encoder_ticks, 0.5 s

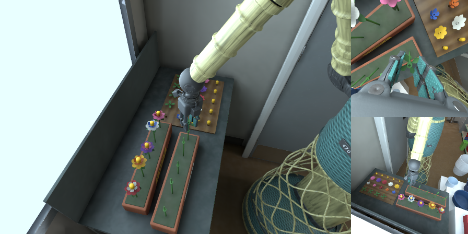R joints 146 -5 -12 118 21 -30 48, 644 -297 208, 1 -1 -100, -96 -28 -1, 32. Torso joints 638. Base. Camera 808 222 912, -13 -62 -78, -97 22 -2
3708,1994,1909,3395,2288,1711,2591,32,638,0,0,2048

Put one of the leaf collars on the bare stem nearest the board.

3689,2000,1915,3395,2292,1732,2589,29,638,0,0,2048
